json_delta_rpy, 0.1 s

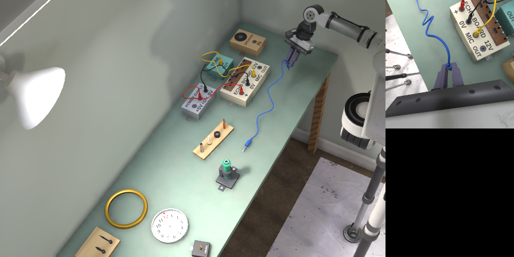R 565 -399 126, 27 42 -87, 90 -44 7, 12. Base. Camera 288 1021 1669, 28 -52 -81, -93 -35 -10

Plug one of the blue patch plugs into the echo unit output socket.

{"arm": {"position": {"x": 20.0, "y": -4.1, "z": 0.2}, "rotation": {"roll": 2.8, "pitch": -0.6, "yaw": -0.7}, "grip": 0.00}}
